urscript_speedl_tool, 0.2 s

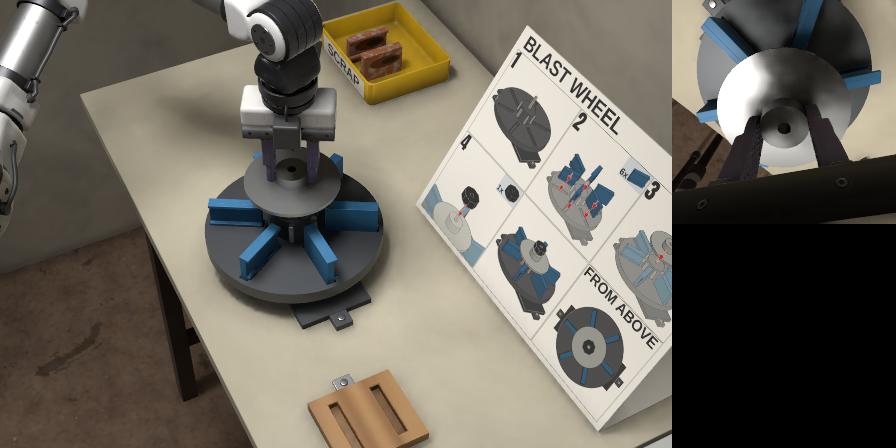R -58 885 913, 0 100 0, 100 0 -5, 40. Base. Camera 1036, 0 73 68, 100 0 0

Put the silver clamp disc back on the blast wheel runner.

speedl(in_tool([0.000, 0.004, 0.021, 0.00, 0.00, 0.00]), a=5)
rq_move(188)
set_base([0.000, 0.000, 0.00])
